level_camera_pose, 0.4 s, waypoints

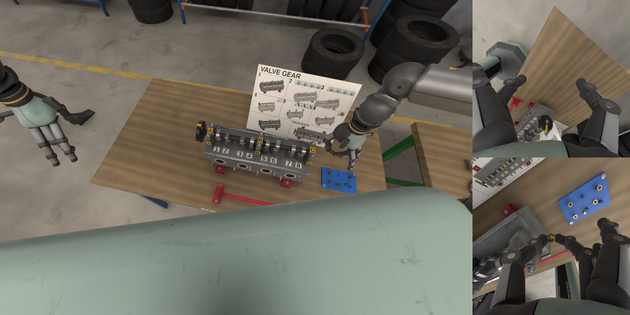R 360 596 321, -1 100 0, 77 1 -63, 8, tips 0 -14 145, 23 79 145, 0 12 146, -23 81 144. L -505 466 311, -1 100 0, -30 0 96, 83, tips 0 52 145, 23 -102 130, 0 -49 146, -23 -102 129. Base. Camera 781, 0 90 44, 100 0 0
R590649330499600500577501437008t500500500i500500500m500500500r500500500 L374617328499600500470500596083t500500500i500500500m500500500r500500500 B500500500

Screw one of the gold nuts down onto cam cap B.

R570638336500600499597500476000t500506497m500490496 L374617328499600500470500595084r500501501
